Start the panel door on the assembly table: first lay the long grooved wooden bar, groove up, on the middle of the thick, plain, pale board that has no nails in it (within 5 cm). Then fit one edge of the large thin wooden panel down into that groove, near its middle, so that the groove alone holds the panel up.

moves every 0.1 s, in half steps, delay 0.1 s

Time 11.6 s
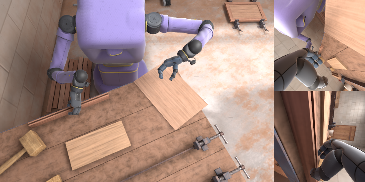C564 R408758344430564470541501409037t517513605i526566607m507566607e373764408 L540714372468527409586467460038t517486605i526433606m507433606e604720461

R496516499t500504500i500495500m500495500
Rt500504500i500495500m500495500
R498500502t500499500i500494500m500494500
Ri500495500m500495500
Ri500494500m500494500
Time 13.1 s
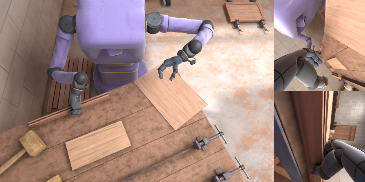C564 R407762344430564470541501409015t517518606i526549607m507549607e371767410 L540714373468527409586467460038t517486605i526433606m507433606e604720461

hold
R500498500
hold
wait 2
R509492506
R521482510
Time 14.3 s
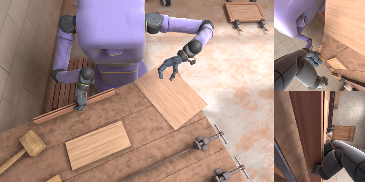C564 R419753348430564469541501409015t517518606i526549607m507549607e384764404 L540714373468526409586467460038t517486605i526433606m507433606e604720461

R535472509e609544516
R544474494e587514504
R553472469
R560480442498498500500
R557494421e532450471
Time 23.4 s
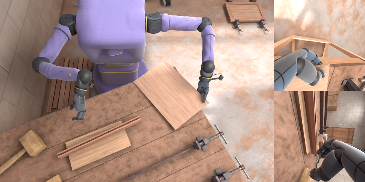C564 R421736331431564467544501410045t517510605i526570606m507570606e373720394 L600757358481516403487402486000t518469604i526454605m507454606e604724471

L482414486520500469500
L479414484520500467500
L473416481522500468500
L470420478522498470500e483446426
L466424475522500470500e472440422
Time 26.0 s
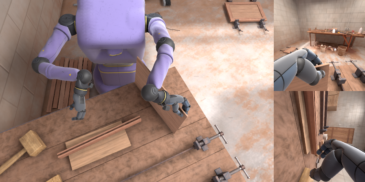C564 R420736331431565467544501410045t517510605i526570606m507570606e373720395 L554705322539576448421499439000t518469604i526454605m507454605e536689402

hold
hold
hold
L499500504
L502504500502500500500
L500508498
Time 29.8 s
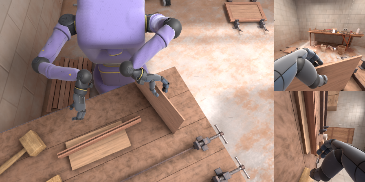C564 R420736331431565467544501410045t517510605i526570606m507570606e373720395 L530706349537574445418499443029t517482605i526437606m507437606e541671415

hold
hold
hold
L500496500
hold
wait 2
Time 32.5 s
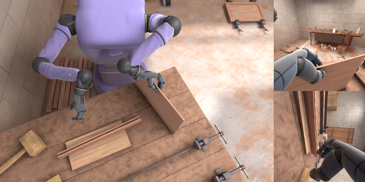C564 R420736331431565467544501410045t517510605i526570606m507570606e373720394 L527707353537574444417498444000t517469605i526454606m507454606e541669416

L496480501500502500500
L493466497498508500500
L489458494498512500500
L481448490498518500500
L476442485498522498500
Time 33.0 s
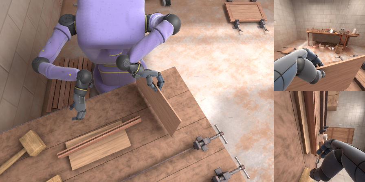C564 R420736331431565467544501410045t517510605i526570606m507570606e373720394 L524699350532574441413498451000t516469605i526454606m507454606e539667418

L473442481498528498500
L468446476498534500500
L466452475498536500500
L466458477498536500500
L466466477498536500500
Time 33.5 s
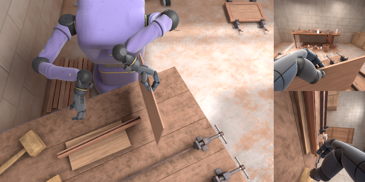C564 R420736331431565467544501410045t517510605i526570606m507570606e373720394 L515686343514573433402499479000t516469605i526454606m507454606e537664421

L464470475498536500500
L464476475496538499500
L462480477496538501500e511514486
L464484477498536502500
L462486475498536502500
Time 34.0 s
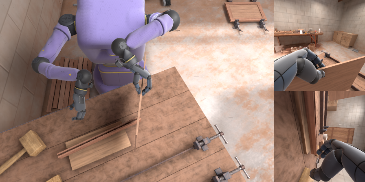C564 R420736331431565467544501410045t517510605i526570606m507570606e373720395 L505681336491571431401499513000t516469605i526454606m507454606e539666420

L462488475498536500500
L462490477498536500500
L460492474496538501500
L458494474498538502500
L456496473498536502500
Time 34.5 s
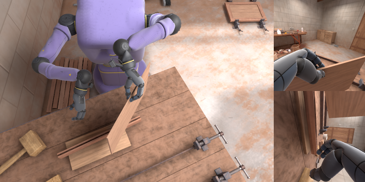C564 R420736331431565467544501410045t517510605i526570606m507570606e373720395 L495680329470570435409500542000t516469605i526454606m507454606e540668417

L454494475498536502500
L454496475498536502500
L454496473497538504500
L452498473497538504500
L450496472498536502500
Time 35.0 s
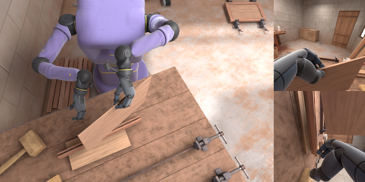C564 R420736331431565467544501410045t517510605i526570606m507570606e373720395 L481680320447568450431500573000t516469605i526454606m507454606e538675411

L450496474498534502500
L455498477498530502500
L465498481498524502500
L472496487498520502500
L479496492498514502500
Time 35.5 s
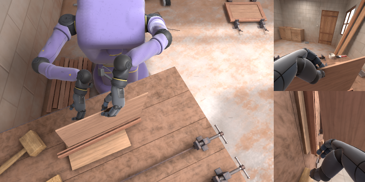C564 R420736331431565467544501410045t517510605i526570606m507570606e373720395 L469680313435567464452501588000t516469605i526454606m507454606e530681406

L486496497500508502500
hold
hold
Lt506470485
hold
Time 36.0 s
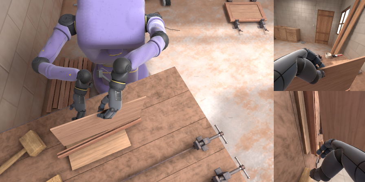C564 R420736331431565467544501410045t517510605i526570606m507570606e373720395 L467680312434567466456501590000t516469605i526454606m507454606e528682405

hold
L501496504
hold
hold
hold
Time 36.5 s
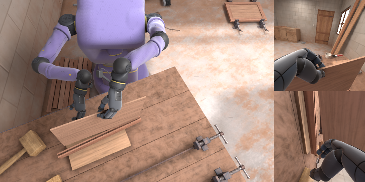C564 R420736331431565467544501410045t517510605i526570606m507570606e373720395 L467680312434567466456501590000t517469605i526454606m507454606e528682405

L503500505500498500500
L506506503500496498500
L504508501501496496500
L500508500501496496500
L494506497
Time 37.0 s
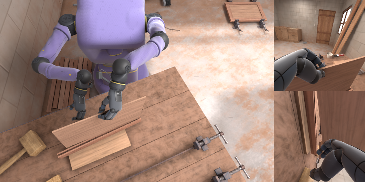C564 R420736331431565467544501410045t517510605i526570606m507570606e373720395 L468682312436569465453501588000t517469605i526454606m507454606e527682405

L491504494
L487500492
L487498492
L489496492
L489496492
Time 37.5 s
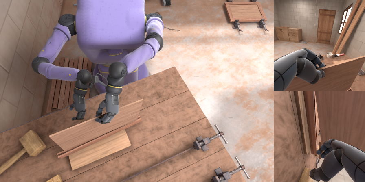C564 R420736331431565467544501410045t517510605i526570606m507570606e373720395 L465684308437569465453501588000t517469605i526454606m507454606e521684404

L489498496
L487502502
L491502504
L495500507
hold
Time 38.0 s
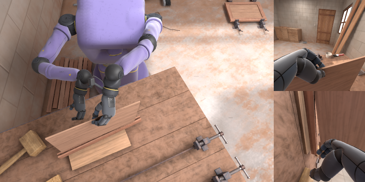C564 R420736331431565467544501410045t517510605i526570606m507570606e373720395 L461685307437569465453501588000t517469605i526454606m507454606e513686404

hold
hold
hold
hold
hold
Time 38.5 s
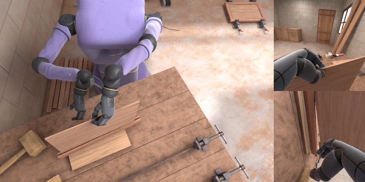C564 R420736331431565467544501410045t517510605i526570606m507570606e373720395 L461685307437569465453501588000t517469605i526454606m507454606e514686404

L504496509
hold
hold
L503498507
hold
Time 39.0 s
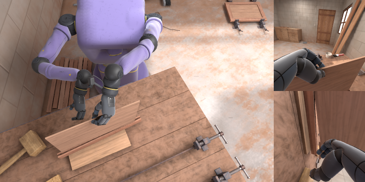C564 R420736331431565467544501410045t517510605i526570606m507570606e373720395 L461685307437569465453502588000t517469605i526454606m507454606e515686404

hold
L503498507500500500500
L500502508500500498500
L500506508501500496500
L500508508501500494500
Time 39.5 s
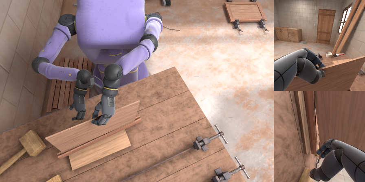C564 R420736331431565467544501410045t517510605i526570606m507570606e373720395 L461686308437570465453502588000t517469605i526454606m507454606e515686404

L500508508501500494500
L500508508501498494500
L501508506503498494500
L499508506503500494500
L499508506
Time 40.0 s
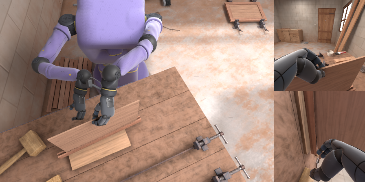C564 R420736331431565467544501410045t517510605i526570606m507570606e373720395 L461689308442574466452502588000t517469605i526454606m507454606e514686404

L501508506501500496500
L503504505501500496500
L503502507
hold
hold
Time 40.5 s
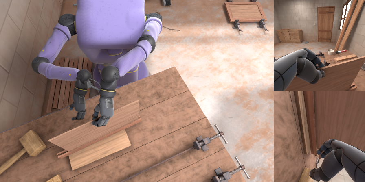C564 R420736331431565467544501410045t517510605i526570606m507570606e373720395 L460691308444576467453503588000t517469605i526454606m507454606e513687404

hold
L503500505t503484494i500511494m500506497
Lt499500500i500499500m500499500
Lt500502500i500498500m500498500
Lt500504500i500496500m500496500
Lt500510500i500489500m500490500
Lt500522500i500477500m500479500
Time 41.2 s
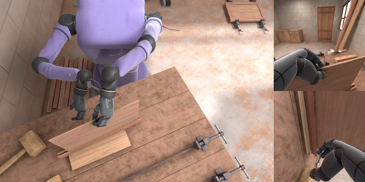C564 R420736331431565467544501410045t517510605i526570606m507570606e373720395 L460691308444576467453503588010t517474605i526449606m507449606e513687403

Lt500516500i500481500m500482500
Lm500488500
L503496507
L505492507
L512482510
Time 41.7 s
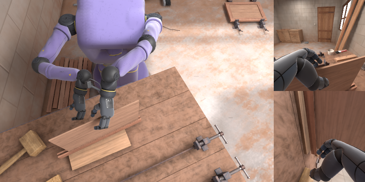C564 R420736331431565467544501410045t517510605i526570606m507570606e373720395 L461691308444576467453503588044t517490605i526430606m507430606e513687403

L520470514
L527460519
L528456526
L527460542
L521468563
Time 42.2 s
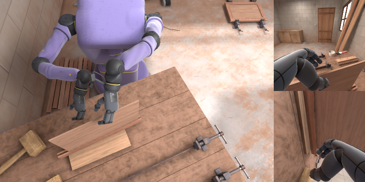C564 R420736331431565467544501410045t517510605i526570606m507570606e373720395 L466681313443576467453503588044t517490605i526430606m507430606e521681406

L516476580
L509480593
L506484597e563466534
L506484599
L505488582
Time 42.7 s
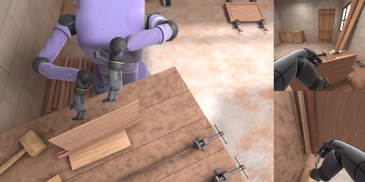C564 R420736331431565467544501410045t517510605i526570606m507570606e373720395 L469677337443575466452503588044t517490605i526430606m507430606e540671415

L504490556
L500494531
L499496514
hold
hold
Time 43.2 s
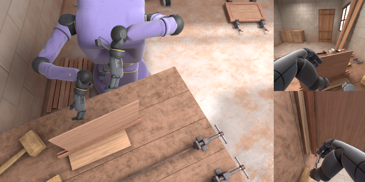C564 R420736331431565467544501410045t517510605i526570606m507570606e373720395 L469676344443576467453503588044t517490605i526430606m507430606e544669418

hold
hold
hold
L498498498
hold
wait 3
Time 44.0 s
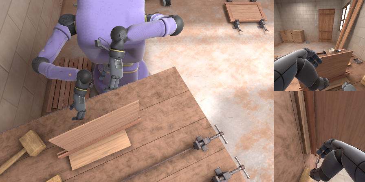C564 R420736331431565467544501410045t517510605i526570606m507570606e373720395 L469676344443576467453503588044t517490605i526430606m507430606e543669417

hold
hold
hold
hold
hold
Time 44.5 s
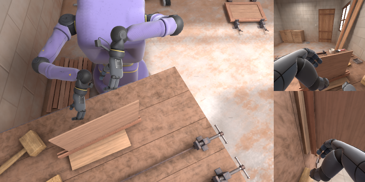C564 R420736331431565467544501410045t517510605i526570606m507570606e373720395 L469676344443576467453503588044t517490605i526430606m507430606e543669417

done
